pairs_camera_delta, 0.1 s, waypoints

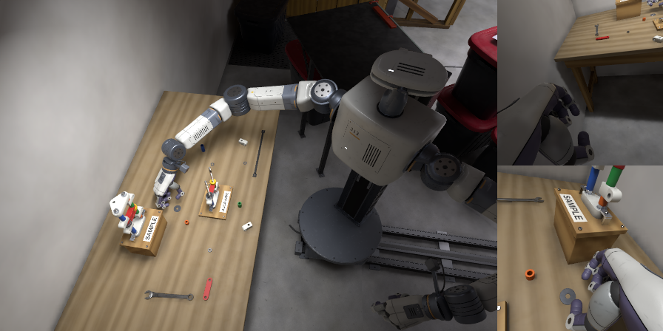R -298 149 1265, 26 73 62, -76 56 -33, 20, tips 17 23 107, 17 71 108, 7 44 74, -10 40 66, -21 39 59. L 396 400 939, -11 26 96, 94 -28 18, 16, tips 18 -26 107, 17 -68 108, 6 -44 74, -10 -40 66, -21 -39 59. Base. Camera 1157, -4 -56 -83

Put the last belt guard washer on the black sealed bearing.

R: position x=+8 y=+18 z=+13 rotation rx=-0.1 ry=-0.5 rz=-0.3 grip=+1 thumb thumb_x=+0 thumb_y=-1 thumb_z=+0 index index_x=-1 index_y=+0 index_z=+0 middle middle_x=+0 middle_y=+0 middle_z=-1 ring ring_x=+0 ring_y=+0 ring_z=+0 little little_x=+0 little_y=+0 little_z=+0 | L: position x=+0 y=+1 z=+0 rotation rx=+0.3 ry=-0.2 rz=-0.3 grip=+1 thumb thumb_x=+0 thumb_y=+0 thumb_z=+0 index index_x=+1 index_y=+0 index_z=+0 middle middle_x=+0 middle_y=+0 middle_z=-1 ring ring_x=+0 ring_y=+0 ring_z=+0 little little_x=+0 little_y=+0 little_z=+0 | base forward=+0 left=+0 turn_left=+0.0
